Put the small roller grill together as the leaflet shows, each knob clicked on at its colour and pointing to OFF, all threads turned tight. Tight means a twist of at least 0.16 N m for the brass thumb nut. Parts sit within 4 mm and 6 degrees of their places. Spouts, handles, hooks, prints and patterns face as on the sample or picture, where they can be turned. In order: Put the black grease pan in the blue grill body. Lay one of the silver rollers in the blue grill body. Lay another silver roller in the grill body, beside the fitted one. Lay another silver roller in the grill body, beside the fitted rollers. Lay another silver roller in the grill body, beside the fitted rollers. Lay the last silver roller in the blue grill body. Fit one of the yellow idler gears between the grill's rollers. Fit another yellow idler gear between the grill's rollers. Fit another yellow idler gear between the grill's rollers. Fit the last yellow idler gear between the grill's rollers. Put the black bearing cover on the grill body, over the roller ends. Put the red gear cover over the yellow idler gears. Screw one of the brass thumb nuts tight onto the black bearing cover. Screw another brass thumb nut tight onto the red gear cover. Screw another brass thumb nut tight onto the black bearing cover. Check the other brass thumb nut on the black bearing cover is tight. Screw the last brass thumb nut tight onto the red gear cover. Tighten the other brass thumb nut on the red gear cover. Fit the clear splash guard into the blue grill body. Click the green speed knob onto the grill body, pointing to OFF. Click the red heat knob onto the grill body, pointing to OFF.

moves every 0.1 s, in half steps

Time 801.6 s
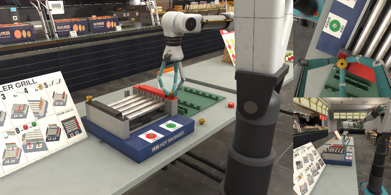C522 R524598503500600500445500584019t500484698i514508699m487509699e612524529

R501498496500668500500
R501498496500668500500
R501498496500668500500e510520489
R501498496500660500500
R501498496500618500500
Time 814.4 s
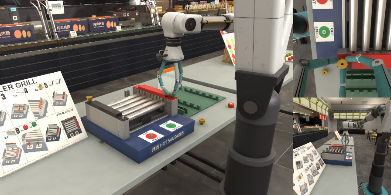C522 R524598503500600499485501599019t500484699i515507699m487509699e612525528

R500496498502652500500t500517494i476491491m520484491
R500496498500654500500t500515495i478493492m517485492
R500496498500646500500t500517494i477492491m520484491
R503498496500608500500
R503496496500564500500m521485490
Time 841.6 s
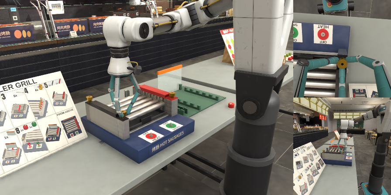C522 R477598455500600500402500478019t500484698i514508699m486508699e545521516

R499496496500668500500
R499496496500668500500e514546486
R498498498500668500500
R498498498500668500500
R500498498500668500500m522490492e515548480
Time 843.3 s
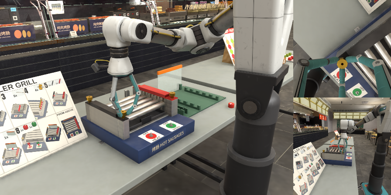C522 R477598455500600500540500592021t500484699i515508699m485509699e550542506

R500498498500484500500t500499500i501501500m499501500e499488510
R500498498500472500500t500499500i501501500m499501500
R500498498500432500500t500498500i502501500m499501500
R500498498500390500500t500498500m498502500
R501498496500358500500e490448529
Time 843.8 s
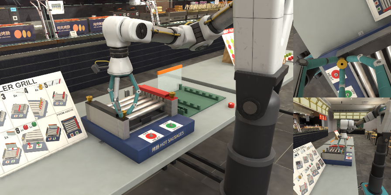C522 R477598455500600500511500599027t500481699i517510699m483510699e549539509

R501498496500342500500t500499500i502501500
R501498496500336500500t500498500
R500498498500334500500m499500500
R500498498500334500500t500498501i501501500e489446525
R500498498500332500500
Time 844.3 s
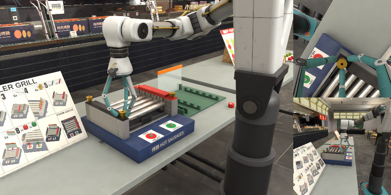C522 R477598455500600500417500556031t500478699i519511699m481511699e547528513

R500498498500332500500
R500498498500332500500
R500498498500332500500e490450515
R503498496500332500500
R502498498500332500500
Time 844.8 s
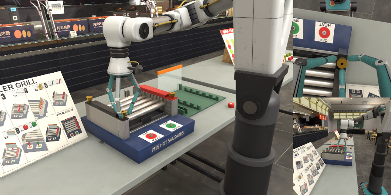C522 R477598455500600500413500450032t500477700i520511699m481511699e544519516

R501498496500332500500
R500496498500332500500
R501498496502332500500e487454506
R501496496502334500500
R500498498502332500500
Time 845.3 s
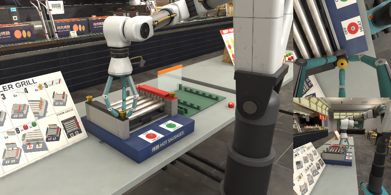C522 R477598455500600500507500400032t500477700i520511699m481511699e542510518

R500498498500332500500
R500498498500332500500
R500498498500332500500
R500498498500332500500e490460501
R500498498500332500500
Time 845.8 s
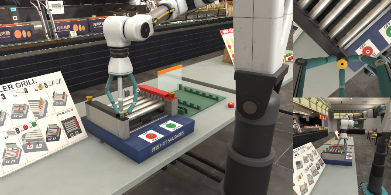C522 R477598455500600500593500463032t500477700i520511699m481511699e540503518

R501498496500334500500
R501498496500334500500
R501498496500340500500
R500498498500382500500
R500498498500430500500
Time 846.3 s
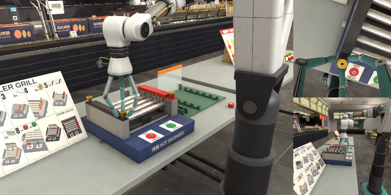C522 R477598455500600500578500563032t500477700i520511699m481511699e537497517

hold
hold
hold
hold
R500498498500502500500t500504500i498499500m502499500
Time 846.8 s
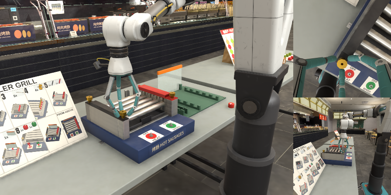C522 R477598455500600500569500573032t500477700i520511699m481511699e537497517

R500498498500506500500t500506500i496498500m504498500
R501498496500516500500t500506500m504498500e502496502
R501498496502530500500t500506500i496498500m504498500
R503498496502568500500t500501500i496498500m504497500
R502498498500610500500t500502499i499500500m501499500
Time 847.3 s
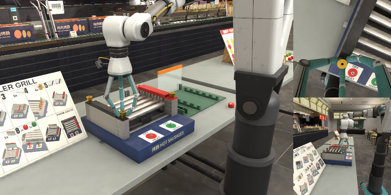C522 R477598455500600500583500556023t500483700i516509700m485509700e537496517

R502500498500642500500t500508497i491495497m509494497
R500498498500658500500t500516494i483490493m516490493
R501498496500664500500t500521493i477487490m522487490
R501498496500666500500t500519493e512534502
R503498496500668500500m521486491
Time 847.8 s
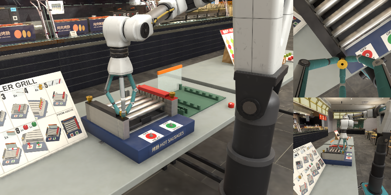C522 R477598455500600500590500456019t500485699i515507699m486509699e540503518

R503498496500668500500i477490491
R501498496500668500500m521485491
R501498496500668500500e510536497
R501498496500668500500
R501498496500668500500
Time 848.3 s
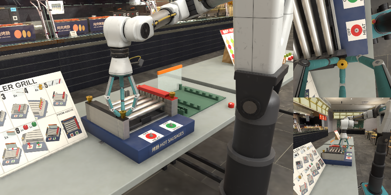C522 R477598455500600500499500400019t500485699i515508699m486509699e542510518

R499498496500668500500
R499498496500668500500
R499498496500668500500e511538493
R499498496500668500500
R498498498500668500500
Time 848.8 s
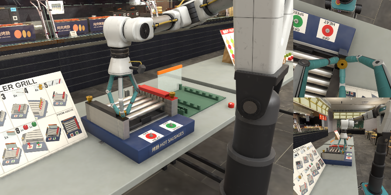C522 R477598455500600500410500457019t500485699i515508699m486509699e544518517

R498498498500668500500
R498498498500668500500i477490491m521485490
R498498498500668500500e514546486
R500498498500668500500
R500498500500668500500
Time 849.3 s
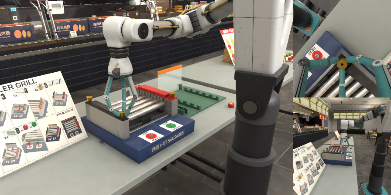C522 R477598455500600500422500562019t500485699i514508699m485508699e546528514

R500498500500668500500
R500498500500668500500e517552478
R502498498500668500500
R502498498500660500500
R502498498500618500500
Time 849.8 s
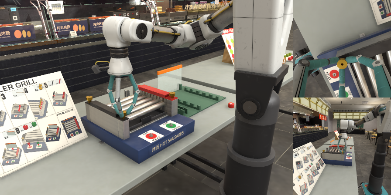C522 R476598455500600499520501598019t500485699i514508699m485508699e549538509

R502498498500570500500
hold
hold
hold
hold
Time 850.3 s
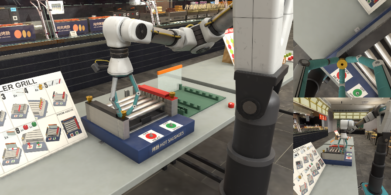C522 R476598455500600499541501591019t500485699i514508699m485508699e550542507

R502498498502496498500t500513496i483492494m517489493
R502498498502492498500t500504499i494497498m506496498
R502498498502484500500t500499500i501500500m499500500
R503498496500468500500t500499500i501501500m499501500
R503498496500430500500t500499500i502501500m499501500e495470520
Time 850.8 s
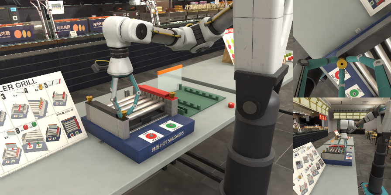C522 R477598455500600500531500595024t500482699i516509699m484509699e550541507

R501498496500388500500t500499500i502501500m498502500
R501498496500358500500t500497500i503502500m497502500
R500498498500342500500t500497499i502501500e488442531
R500498498500336500500
R500498498500334500500t500499500
